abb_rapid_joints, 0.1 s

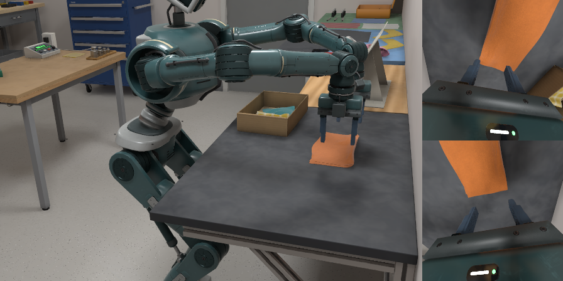R joints 105 25 -109 72 -73 82 132, 561 -150 868, 0 0 -100, 100 3 0, 68. L joints 101 13 -108 63 107 -82 -37, 567 77 852, 0 0 -100, -99 -10 0, 54. Torso joints 267. Base. Camera 690 -1390 1358, -35 86 -37, 93 36 -4
T_ROB_R: MoveAbsJ [104.7,25.0,-108.9,71.9,-73.2,82.4,132.0], vmax, fine, tool0;
T_ROB_R: g_MoveTo 68.2;
T_ROB_L: MoveAbsJ [101.4,13.3,-107.7,63.4,106.9,-82.0,-37.1], vmax, fine, tool0;
T_ROB_L: g_MoveTo 54.3;
Set_torso [267.4];
Set_base [0.0,0.0,0.0];

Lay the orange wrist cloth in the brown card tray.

T_ROB_R: MoveAbsJ [109.2,33.0,-110.2,79.4,-72.4,83.8,129.5], vmax, fine, tool0;
T_ROB_R: g_MoveTo 74.2;
T_ROB_L: MoveAbsJ [101.8,12.6,-108.2,63.8,107.6,-81.6,-26.7], vmax, fine, tool0;
T_ROB_L: g_MoveTo 55.8;
Set_torso [266.5];
Set_base [0.0,-0.2,0.0];
